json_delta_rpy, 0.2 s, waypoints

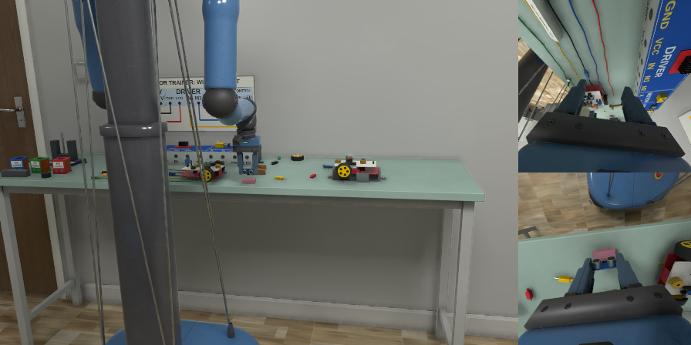R 309 -207 848, 4 0 -100, -7 100 0, 41. L 468 223 954, -8 -45 -89, 93 -35 9, 65. Base. Camera -1344 -645 1270, 94 23 -24, 23 -97 -3

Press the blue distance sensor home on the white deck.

{"right": {"position": {"x": -20.0, "y": -1.2, "z": 17.8}, "rotation": {"roll": 0.0, "pitch": 4.0, "yaw": 0.0}, "grip": 0.33}, "left": {"position": {"x": -0.2, "y": 0.0, "z": 0.1}}, "base": {"forward": -0.2, "left": 0.1, "turn_left": 0.0}}
